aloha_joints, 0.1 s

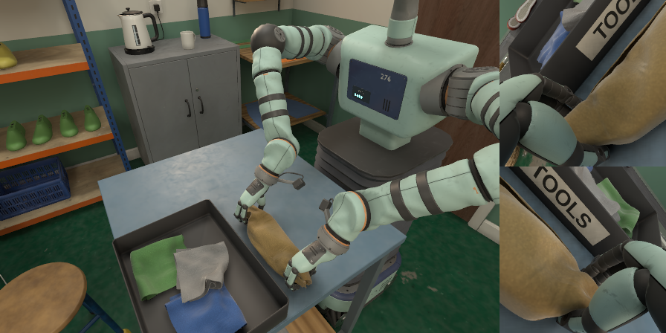R joints 118 15 -125 86 78 -53 130, 554 37 13, 1 -1 -100, 100 1 1, 23, tips 13 20 105, 17 55 105, 3 55 106. L joints 101 66 -119 107 50 -43 105, 556 244 13, 0 0 -100, -100 7 0, 28, tips 13 -18 105, 18 -62 106, 3 -55 106. Torso joints 201. Base. Camera 822 475 576, -41 -68 -60, -85 52 -1
[1.762, 1.158, -2.071, 1.867, 0.869, -0.743, 1.828, 0.34, 0.013, -0.018, 0.105, 0.018, -0.062, 0.106, 0.003, -0.055, 0.106, 2.058, 0.264, -2.187, 1.495, 1.365, -0.918, 2.264, 0.28, 0.013, 0.020, 0.105, 0.017, 0.055, 0.105, 0.003, 0.055, 0.106, 0.201, 0.000, 0.000, 0.000]

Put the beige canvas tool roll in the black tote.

[1.762, 1.158, -2.071, 1.867, 0.869, -0.743, 1.828, 0.21, 0.013, -0.023, 0.105, 0.018, -0.055, 0.106, 0.003, -0.048, 0.106, 2.057, 0.262, -2.187, 1.490, 1.366, -0.918, 2.261, 0.16, 0.013, 0.025, 0.105, 0.017, 0.050, 0.105, 0.003, 0.049, 0.105, 0.201, 0.000, 0.000, 0.000]
